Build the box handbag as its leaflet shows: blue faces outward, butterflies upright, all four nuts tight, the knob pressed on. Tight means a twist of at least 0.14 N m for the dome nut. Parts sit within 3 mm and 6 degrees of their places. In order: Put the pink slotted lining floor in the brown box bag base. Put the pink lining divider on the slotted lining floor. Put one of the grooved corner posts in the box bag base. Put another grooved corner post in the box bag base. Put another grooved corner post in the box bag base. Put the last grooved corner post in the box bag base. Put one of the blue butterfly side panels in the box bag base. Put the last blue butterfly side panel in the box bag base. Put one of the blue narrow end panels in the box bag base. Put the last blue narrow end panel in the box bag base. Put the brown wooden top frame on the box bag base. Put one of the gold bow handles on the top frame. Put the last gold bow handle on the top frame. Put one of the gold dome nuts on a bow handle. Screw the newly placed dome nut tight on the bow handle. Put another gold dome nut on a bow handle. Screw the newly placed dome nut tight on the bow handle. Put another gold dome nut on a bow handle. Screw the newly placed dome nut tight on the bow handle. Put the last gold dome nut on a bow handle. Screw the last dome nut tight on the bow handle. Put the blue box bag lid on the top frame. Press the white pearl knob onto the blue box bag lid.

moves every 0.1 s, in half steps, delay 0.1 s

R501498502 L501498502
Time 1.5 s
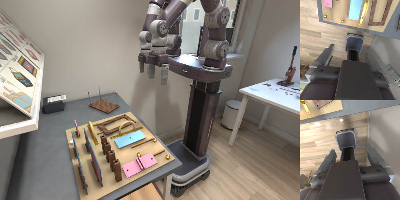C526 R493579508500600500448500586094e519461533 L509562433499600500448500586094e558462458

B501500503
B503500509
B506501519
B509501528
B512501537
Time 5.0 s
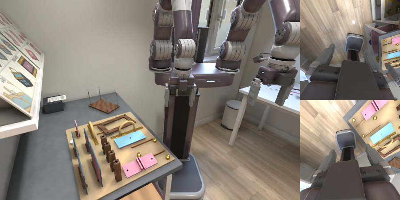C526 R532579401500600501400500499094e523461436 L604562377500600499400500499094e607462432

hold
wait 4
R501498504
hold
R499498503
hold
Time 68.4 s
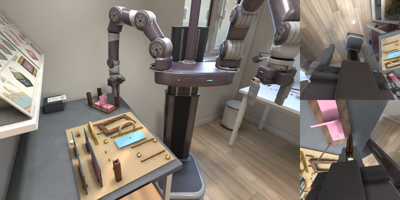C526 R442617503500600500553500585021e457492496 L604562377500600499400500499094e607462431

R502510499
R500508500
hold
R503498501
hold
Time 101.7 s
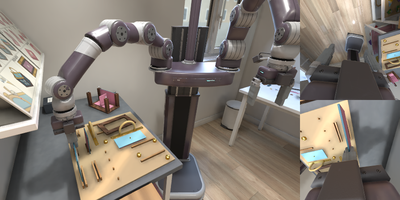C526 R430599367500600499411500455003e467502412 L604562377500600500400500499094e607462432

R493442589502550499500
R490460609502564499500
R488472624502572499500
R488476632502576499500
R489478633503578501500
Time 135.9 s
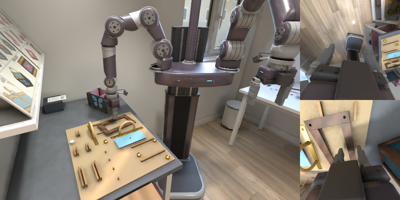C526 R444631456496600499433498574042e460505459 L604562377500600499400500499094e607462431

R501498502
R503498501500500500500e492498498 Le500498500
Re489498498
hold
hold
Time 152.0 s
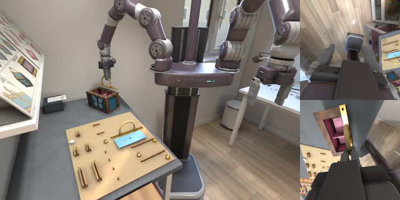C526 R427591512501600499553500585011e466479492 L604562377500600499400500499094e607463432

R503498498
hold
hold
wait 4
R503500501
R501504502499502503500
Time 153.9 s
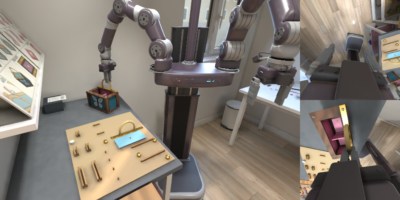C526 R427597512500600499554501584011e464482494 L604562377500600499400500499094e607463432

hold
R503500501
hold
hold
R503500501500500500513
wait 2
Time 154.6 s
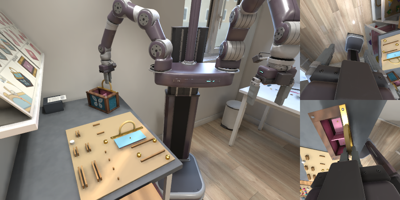C526 R427598512500600499554501584024e463483494 L604562377500600499400500499094e607463432

hold
R502492499
R502470499
R503446498
R509434492500496500500
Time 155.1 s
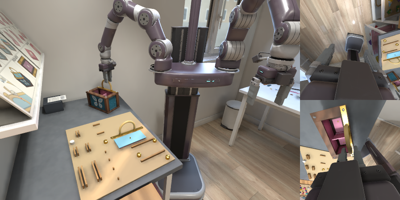C526 R427592512500600499554501584024e466479493 L604562377500600499400500499094e607463432

R514436481500492500500
R524456464499486498500
R533482446501480497503
R545506423502470499500
R557522406500462500500
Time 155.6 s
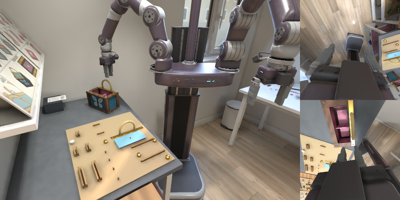C526 R434583500500600500539500592027e474470484 L604562377500600499400500499094e607463432

R564530396500458500500
R566532392499458498500
R566530392497458499500
R566532392497458499503
R566532392497456499500
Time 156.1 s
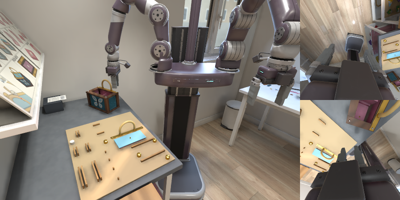C526 R451592472500600501502499600030e477469470 L604562377500600499400500499094e607463432

R566532392497456499500
R566532392497456499500
R565532393497458499503e512522419
R562534399499460498500
R556536408499464498500
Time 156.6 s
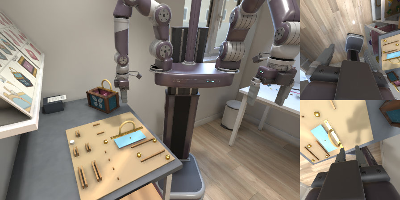C526 R468601444500600501463500593033e478474449 L604563377500600499400500499094e607464432

R544546429500472500500
R529558451498480501500
R514556471498488501500
R505548487
R503530498
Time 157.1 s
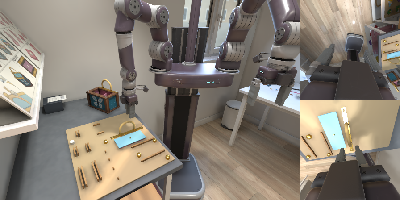C526 R475615432500600501448499586033e477488433 L604562377500600499400500499094e607463433

hold
hold
hold
hold
hold
R499498503
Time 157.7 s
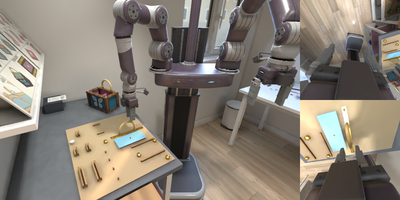C526 R475617432500600500449500586033e476489433 L604562377500600499400500499094e607464432

hold
hold
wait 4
R498522501500498500500
R497542502
R499542503
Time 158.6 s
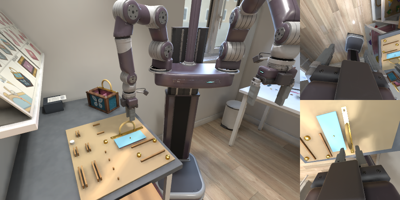C526 R475620432500600501448500585033e474494431 L604562377500600499400500499094e607464432

R499530503
R501516502
hold
hold
R501498502498500501467
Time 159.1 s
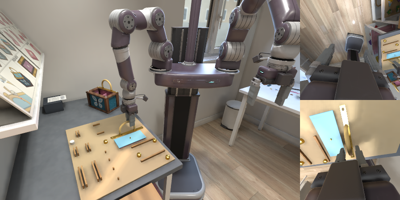C526 R475626432500600501448500585033e472498430 L604562377500600499400500499094e607464432

hold
hold
hold
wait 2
R501470502
R499438503
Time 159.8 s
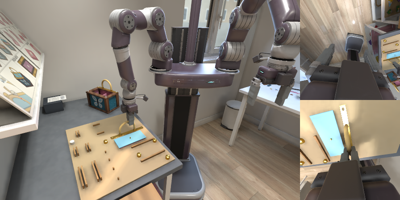C526 R475625432500600500448500585011e473496431 L604562377500600499400500499094e607464432

R493412512502504499500
R483398521502510499500e523404552 Le500502500
R469404536500518500500e525414568
R453418552500526500500
R437438567502534499500
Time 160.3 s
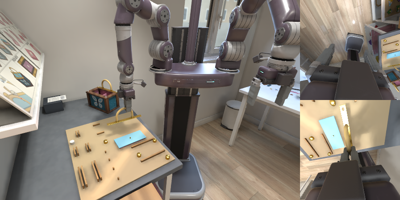C526 R469602437500600500456500590011e480474446 L604562377500600500400500499094e607464432

R424452581502542499500
R416458586500546500500
R414462590501546502500
R414462590503546501500
R414462590503546501500
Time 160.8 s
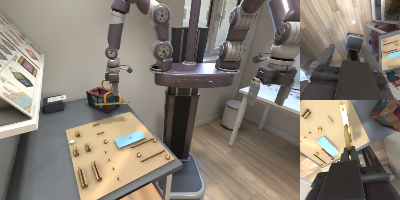C526 R448590458501600498494502600011e476469464 L604562377500600500400500499094e607464432

R414462590503546501500
R414462590504546502500
R417462588502546503500
R423468582501544502500
R435484568501536502500
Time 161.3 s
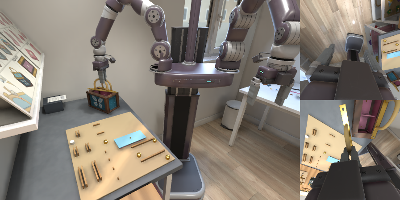C526 R426581481500600499535501594011e470471475 L604562377500600499400500499094e607464432

R448502555503528501500
R466526538501520502500
R480546524501512502500
R492548513501506502500
R496538505
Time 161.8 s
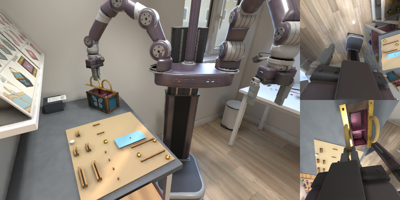C526 R415587491500600499553500585011e461479481 L604562377500600499400500499094e607464433

R501520502
hold
hold
hold
hold
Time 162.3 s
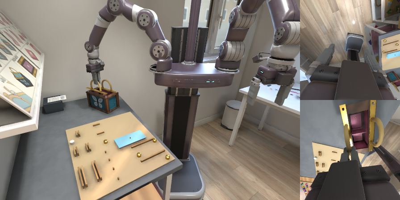C526 R415591492500600500553500585011e460481481 L604562377500600499400500499094e607464433

hold
hold
R502496499
hold
hold
R503498501
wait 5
R502500499
R502504499
R503508501
R503508501
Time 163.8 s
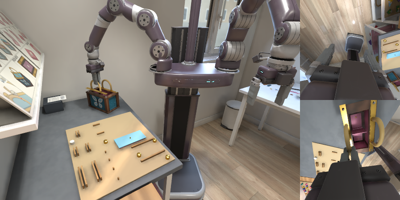C526 R415592491500600500553500585011e459481481 L604562377500600499400500499094e607464433

R503508501
R503508501
R503508501
R501508502
R500508500
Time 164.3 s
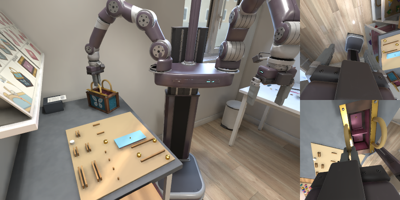C526 R415595492500600500553500585011e458483482 L604562377500600499400500499094e607464433

R502508499
R503508501
R503508501
R503506501
hold
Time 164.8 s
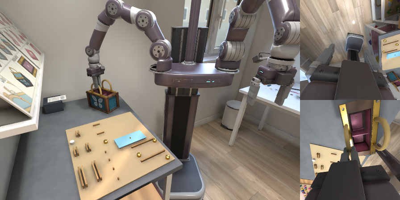C526 R415597492500600500553500585011e457485482 L604562377500600499400500499094e607464433

R503500501499500498500
hold
hold
R502502499499500498513
hold
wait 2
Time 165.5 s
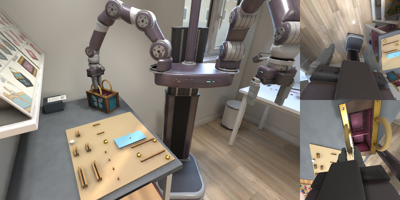C526 R415598491501600499553500585024e456485482 L604562377500600499400500499094e607464433

R503480501
R503454501
R505438497500498500500
R508436487500496500500
R512450472500494500500
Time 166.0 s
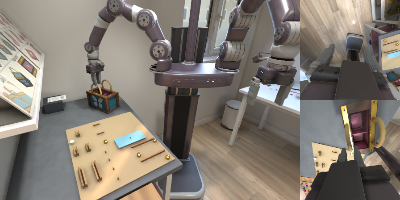C526 R415589491500600499552500585024e462478480 L604562377500600499400500499094e607464433

R517474454500492500500
R524500433500488500503
R532524413499482498500
R540538395499478498500
R543542389498476501500
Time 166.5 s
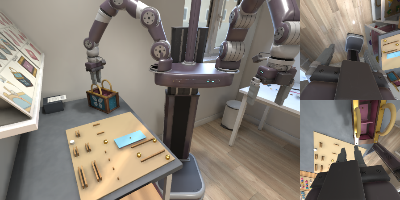C526 R421587474501600500542500591027e464476469 L604562377500600499400500499094e607464433

R544544387498476501504
R544544387497478499500
R543544386497478499500
R543544386497476499500
R545544385497476499504
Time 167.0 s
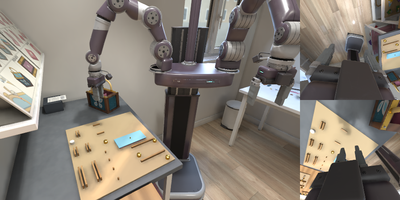C526 R432599443501600500522500598031e463481451 L604562377500600499400500499094e607464433

R545546385497476499500
R539552391498478501500
R537562402497480499500
R532574420497484499500
R524586443497488499500
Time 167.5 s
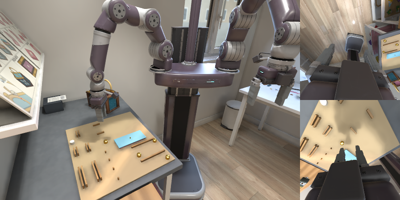C526 R442614415501600501502499600035e464494430 L604562377500600499400500499094e607464433

R513584467497492499503
R506572484
R504546495
R503520501
hold
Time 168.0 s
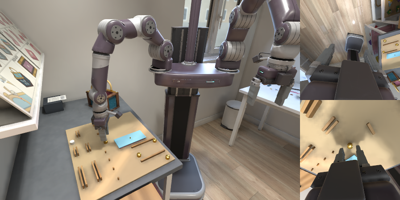C526 R445632409502600500497500600038e461508423 L604562377500600499400500499094e607464433

hold
hold
hold
hold
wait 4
R501516502499500503500
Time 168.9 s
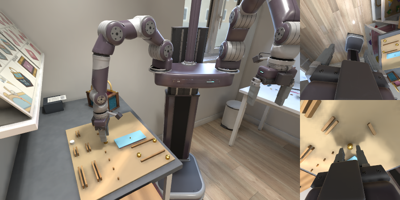C526 R445632409501600500497500600038e461508423 L604562377500600499400500499094e607464433

R501534502501500504500
R502534503
R501522502
hold
R501500502
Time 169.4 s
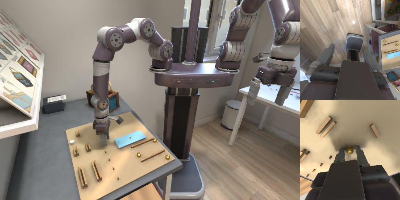C526 R445639409500600500497500600038e460514422 L604562377500600499400500499094e607464433

R504498502500500500462
hold
R501498502
hold
hold
hold
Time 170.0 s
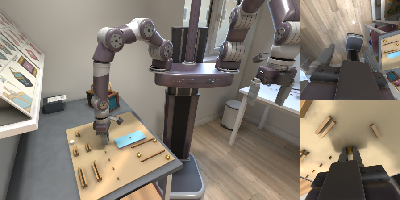C526 R445639409500600500497500600019e460515422 L604562377500600499400500499094e607464433

R501468502
R499436503500498500500
R496404512500492500500
R491388526500486500500
R481388542500472500500
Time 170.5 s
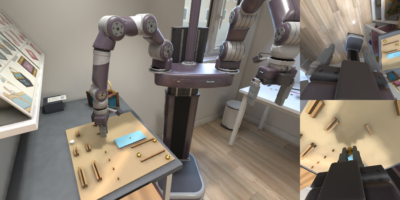C526 R443621411499600500492500600019e464498427 L604562377500600500400500499094e607464433

R470402562502458499500
R457422583502446499500
R449440595502436499500
R444456606502428499500
R442466610503426501500
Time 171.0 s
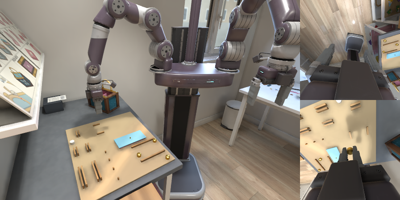C526 R432602432500600499443501582019e462483446 L604562377500600500400500499094e607464432

R443472614503426501500
R443472614501424502500
R443472614501422502500
R441472616503422501500
R441470616503422501500
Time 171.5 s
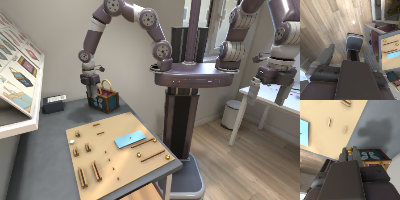C526 R416596461501600498404501526019e458482465 L604562377500600500400500499094e607464432

R441472616501422502500
R441472616501422502500
R440472614501422502500
R444480609501426502500
R448490601501432502500
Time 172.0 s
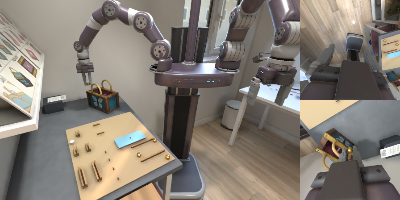C526 R400589490502600498410501457019e452488481 L604562377500600499400500499094e607464432

R458512584502444503500
R469534565502458503500
R479556544501472502500
R486566526501482502500
R495560513501490502500
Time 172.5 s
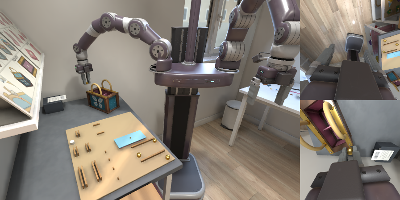C526 R392600506501600499430500429019e445502489 L604562377500600499400500499094e607464432

R501542504
R503520501
hold
R503500501
hold
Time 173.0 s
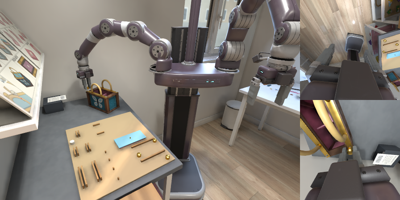C526 R391606506501600499431500427019e444506490 L604562377500600499400500499094e607464433

hold
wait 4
R502498499
R502502499
R502506499
R502508499
